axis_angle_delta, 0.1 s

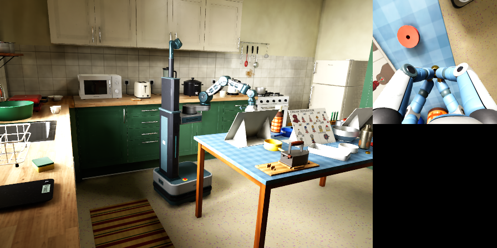R 393 -512 94, 2 -4 -100, 96 29 1, 11, tips 0 -14 157, 16 0 156, 0 15 157, -16 0 157. Base. Camera -1372 -2089 633, 54 81 -24, 83 -55 3

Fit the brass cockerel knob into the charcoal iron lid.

position: 1.4 3.1 3.3; rotation: -0.59 -0.40 0.70 5.6; gripper: 0.0; thumb: 0.0 0.9 -0.4; index: -1.2 0.0 -0.6; middle: 0.0 -1.5 -0.8; ring: 1.4 0.0 -0.7
base: 0.0 0.0 0.0
